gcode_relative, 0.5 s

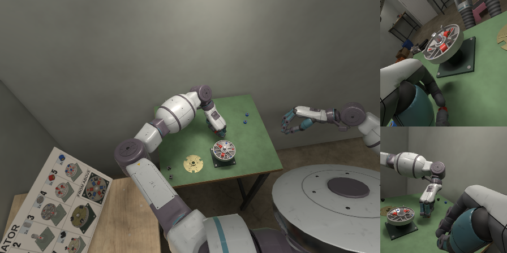R 565 -222 185, -8 50 -86, 75 60 28, 0, tips 20 51 152, 30 65 155, 6 64 154. L 704 54 15, 9 -13 -99, 81 59 -1, 0, tips 24 -42 133, 27 -70 136, 9 -54 90. Base. Camera 45 285 1029, 58 -8 -81, -13 -99 0

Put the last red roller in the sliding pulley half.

T2 G91 G1 X1.4 Y-6.7 Z36.1 A0.6 B1.1 C-2.8 S0.0
T2 M100 (middle) 0.1 -1.5 -6.1
